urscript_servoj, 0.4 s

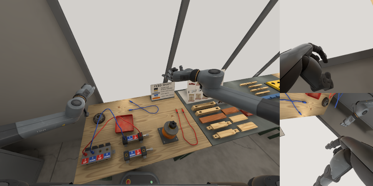R joints 35 85 -49 110 -12 13 -9, 641 -202 446, 98 18 -10, -20 93 -31, 70, tips 17 -13 122, 29 104 124, 6 43 75, -13 40 67. L joints 23 86 -58 115 -31 -50 54, 598 379 321, 62 69 -39, -78 60 -19, 14, tips 18 -25 108, 26 -68 109, 6 -44 75, -13 -40 67. Torso joints 811. Base. Camera 131 0 767, 70 0 -71, 0 -100 0
servoj([0.6050, 1.4783, -0.8499, 1.9127, -0.2174, 0.2308, -0.1612]) # right
rq_move(69) # right
set_thumb([0.017, -0.013, 0.122]) # right
set_index([0.029, 0.104, 0.124]) # right
set_middle([0.006, 0.043, 0.075]) # right
set_ring([-0.013, 0.040, 0.067]) # right
servoj([0.4043, 1.5009, -1.0188, 2.0016, -0.5478, -0.8807, 0.9495]) # left
rq_move(218) # left
set_thumb([0.018, -0.025, 0.108]) # left
set_index([0.026, -0.068, 0.109]) # left
set_middle([0.006, -0.044, 0.075]) # left
set_ring([-0.013, -0.040, 0.067]) # left
set_torso([0.811])
set_base([0.000, 0.000, 0.0000])

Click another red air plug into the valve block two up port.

servoj([0.6854, 1.4008, -0.9322, 1.8509, 0.0127, -0.1526, 0.5213]) # right
rq_move(67) # right
set_index([0.029, 0.106, 0.124]) # right
set_ring([-0.013, 0.040, 0.068]) # right
servoj([0.4012, 1.4916, -1.0221, 1.9926, -0.5586, -0.8810, 0.9538]) # left
rq_move(217) # left
set_ring([-0.013, -0.041, 0.066]) # left
set_torso([0.815])
set_base([0.000, 0.000, -0.0002])
